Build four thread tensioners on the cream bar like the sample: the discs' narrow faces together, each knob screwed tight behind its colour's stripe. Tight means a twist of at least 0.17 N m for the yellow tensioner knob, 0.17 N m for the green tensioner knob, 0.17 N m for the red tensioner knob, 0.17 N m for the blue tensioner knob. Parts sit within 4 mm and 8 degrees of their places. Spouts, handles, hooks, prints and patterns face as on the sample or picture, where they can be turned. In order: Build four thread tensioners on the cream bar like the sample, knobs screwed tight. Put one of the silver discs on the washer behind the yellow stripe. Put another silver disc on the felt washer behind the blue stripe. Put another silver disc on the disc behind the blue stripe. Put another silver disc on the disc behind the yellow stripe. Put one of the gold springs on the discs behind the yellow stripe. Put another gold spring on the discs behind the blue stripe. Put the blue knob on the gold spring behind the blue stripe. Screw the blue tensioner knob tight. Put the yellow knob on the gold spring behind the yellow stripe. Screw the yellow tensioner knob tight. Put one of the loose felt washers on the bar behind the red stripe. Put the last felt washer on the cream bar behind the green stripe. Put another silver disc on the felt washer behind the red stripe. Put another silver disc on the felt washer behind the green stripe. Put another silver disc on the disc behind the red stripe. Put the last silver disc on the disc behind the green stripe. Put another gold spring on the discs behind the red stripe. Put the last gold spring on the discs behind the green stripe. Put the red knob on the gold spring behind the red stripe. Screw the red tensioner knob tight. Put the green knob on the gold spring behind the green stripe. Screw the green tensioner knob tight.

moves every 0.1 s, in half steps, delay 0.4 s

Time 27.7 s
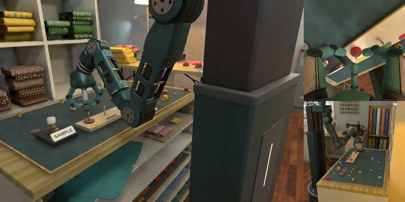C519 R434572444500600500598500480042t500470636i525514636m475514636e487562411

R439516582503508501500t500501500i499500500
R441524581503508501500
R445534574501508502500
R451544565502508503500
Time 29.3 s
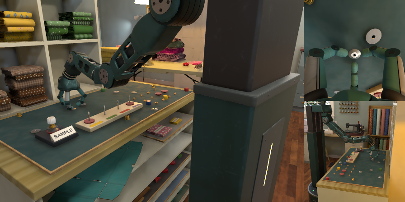C519 R403588487500600500593500464037t500473636i523513636m477513636e467538435

R500516500t500502500i498499500m502499500
R500514500t500504500i496498500m504498500
R500508500t500504500m504498500
Rt500504500i496498500m504498500
Ri496498500m504498500
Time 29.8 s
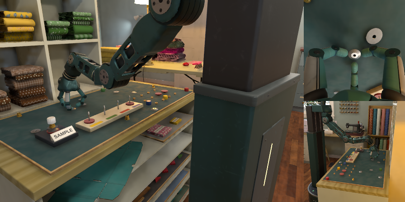C519 R403589487500600500593500464037t500473636i523513636m477513636e467538435

Rt500503500i496498500m504498500
Rt500499500i499500500m501500500
Rt500500499i497498498m503498498
Rt500503497i494497496m506497496
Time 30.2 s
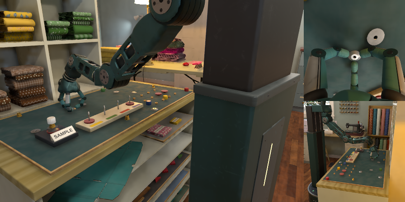C519 R403591487500600500593500464030t500477636i520512636m479512636e467538435

R500504500t500504498i493496496m507496496
R502494499
R502480499
R506460491
R514444481
R528440463500498500500
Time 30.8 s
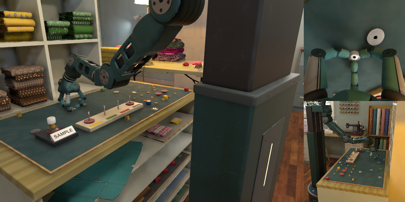C519 R403590487500600500593500464027t500478636i519511636m481511636e467538434

R541442445
R550456430500496500500
R554468422497494499500
R558478420497494499500
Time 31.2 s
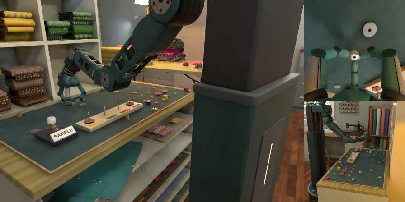C519 R406581484500600501593500464027t500478636i519511636m481511636e468540433

R559484419499494498500
R561490418499494498500
R559496419498492497500
R555500424498492497500
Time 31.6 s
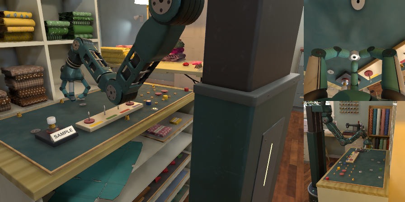C519 R417572468499600501594501467027t500478636i519511636m481511636e474549426

R551502429497492499500
R541506442497492499500
R531510456499494498500
R517518475
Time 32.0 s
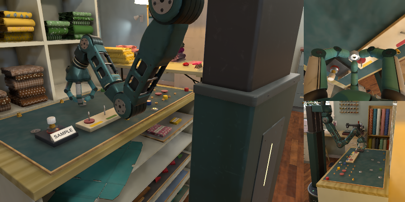C519 R430570451499600501596501472027t500478636i519511636m481511636e482558416

R506522491
hold
R500504500
hold
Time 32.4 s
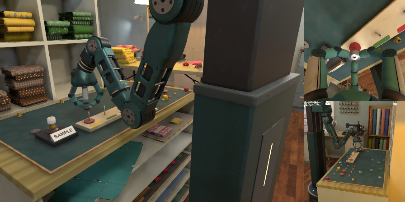C519 R438572439499600501597501476027t500478636i519511636m481511636e489564409

hold
hold
R498502501
R498504501
R500508500
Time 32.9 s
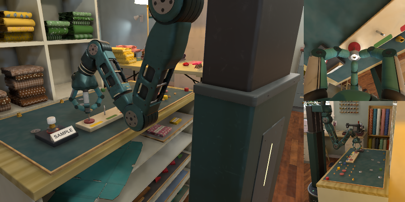C519 R438574439500600500597500476027t500478636i519511636m481511636e491565407

R500512500
R500518500
R500524500
R500526500
R500526500
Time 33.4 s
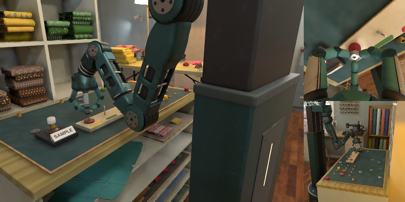C519 R438575439500600500597500476027t500478636i519511636m481511636e491565406

R500524500
R500520500t500503498i495497497m505497497
R500512500t500501499i498499499m502499499
R500508500t500499500i501500500m499500500
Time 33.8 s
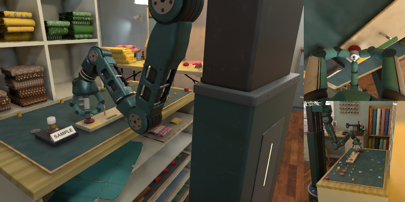C519 R438580439500600500597500476027t500478636i519511636m481511636e494566404

Rt500498500i501501500m499501500
Rt500497500i502501500m498501500
Rt500497500i503502500m497502500
Rt500497500i504502500m497502500
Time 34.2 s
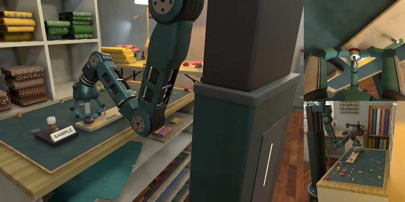C519 R438584439500600500597500476027t500478636i519511636m481511636e496567403

hold
R500494500
R501482502
R510466508500504500500
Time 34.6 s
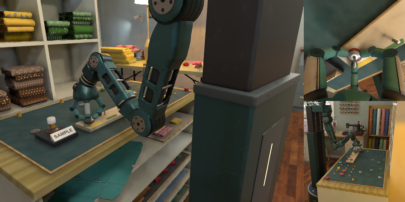C519 R438584439500600500597500476032t500474636i521512636m479512636e497567402

R530454521500510500500
R549452535500518500500
R568460549500526500500
R580472558499532498500
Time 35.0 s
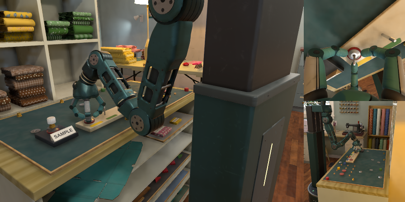C519 R439582439500600500597500476037t500473636i523513636m477513636e496567403

R585482562499534498500
R588490562499534498500
R587496560502534499500
R587498560502536499500
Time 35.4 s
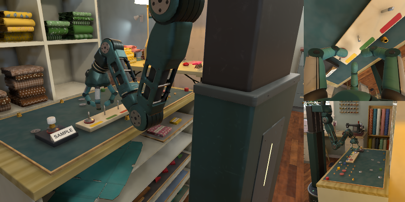C519 R451572448499600500592501461037t500473636i523513636m477513636e495565408

R588502562501536497500
R586508563501534497500
R585514562502534499500
R583522558500532500500
